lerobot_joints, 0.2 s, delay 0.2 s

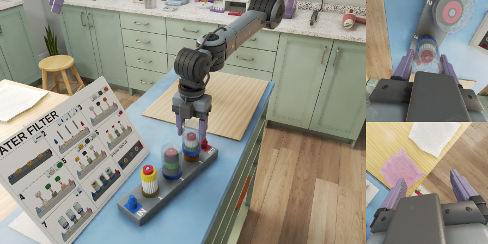R joints -8 2 12 128 23 -92 -17, 429 -382 353, 46 -14 -88, -29 -96 0, 94. L joints -9 -1 7 96 1 -88 14, 374 291 122, -1 0 -100, 39 -92 0, 55. Torso joints 758. Base. Camera 839 780 638, -54 -61 -58, -74 67 -1
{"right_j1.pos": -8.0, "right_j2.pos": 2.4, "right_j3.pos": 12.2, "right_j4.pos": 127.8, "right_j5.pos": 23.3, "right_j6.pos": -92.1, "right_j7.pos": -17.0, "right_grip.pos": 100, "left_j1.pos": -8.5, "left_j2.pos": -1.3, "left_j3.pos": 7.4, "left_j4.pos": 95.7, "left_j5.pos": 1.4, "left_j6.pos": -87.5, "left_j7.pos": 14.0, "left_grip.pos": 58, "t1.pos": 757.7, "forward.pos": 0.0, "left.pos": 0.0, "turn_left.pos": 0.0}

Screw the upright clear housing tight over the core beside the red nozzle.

{"right_j1.pos": -8.0, "right_j2.pos": 2.4, "right_j3.pos": 12.2, "right_j4.pos": 127.8, "right_j5.pos": 23.3, "right_j6.pos": -92.1, "right_j7.pos": -17.0, "right_grip.pos": 100, "left_j1.pos": -8.3, "left_j2.pos": -1.3, "left_j3.pos": 7.5, "left_j4.pos": 93.6, "left_j5.pos": 1.4, "left_j6.pos": -85.5, "left_j7.pos": 13.9, "left_grip.pos": 48, "t1.pos": 757.7, "forward.pos": -0.2, "left.pos": 0.0, "turn_left.pos": 0.0}
